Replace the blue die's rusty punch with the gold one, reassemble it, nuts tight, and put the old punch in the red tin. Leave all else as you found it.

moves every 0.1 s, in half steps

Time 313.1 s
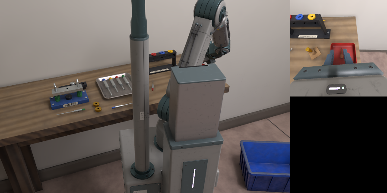C534 R568682607467572560587499549030e554584512

R462438485462448474500
R458446483465442470500
R457458482470436469500
R455472483474430467503
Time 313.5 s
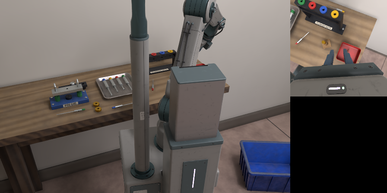C534 R559670603467590527561499579030e546582514

R454486485481424467500
R452494486486418468503
R453498487491418467500
R452502491497418466500
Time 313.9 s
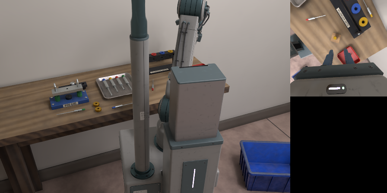C534 R550668600482598502509500600035e540583518

R451520493501428471500
R453540494503442478500
R465550497502466487500
R477544498502486494500
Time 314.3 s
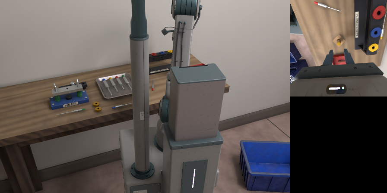C534 R541675599499600500468500595035e535582518

R491528499
hold
R500500500
hold
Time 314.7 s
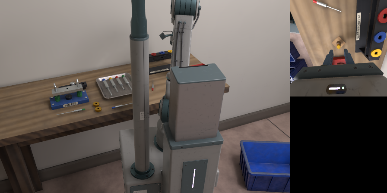C534 R539678598500600500466500594035e534583519

R500502500
R498514499
R497530498
R496542499
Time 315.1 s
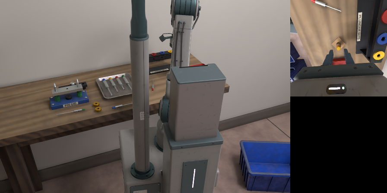C534 R539682598500600500467500594035e534583520

R498544499
R500538500e511510515
R500530500
R500518500
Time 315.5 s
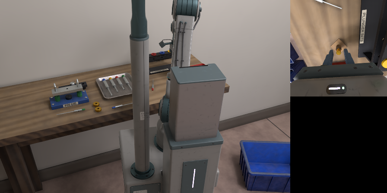C534 R539690598500600500467500594035e536585523

hold
hold
R500500500500500500465
R500500500
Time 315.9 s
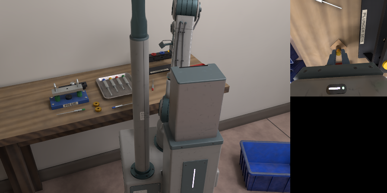C534 R539690598500600500467500594015e536585524

hold
hold
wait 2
R500476500
R500450500
